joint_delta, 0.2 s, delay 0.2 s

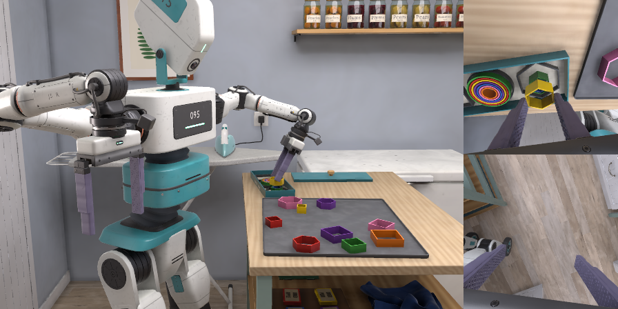R joints 36 108 -23 104 108 -100 7, 307 -522 1096, 0 0 -100, 0 -100 0, 128. L joints 79 106 -91 104 -75 100 -144, 186 502 932, -36 -27 -89, 61 -79 0, 49. Torso joints 390. Base. Camera 975 -1213 1418, -49 85 -21, 87 50 -1

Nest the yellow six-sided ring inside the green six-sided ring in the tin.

L479487469490493451489496 B500500500
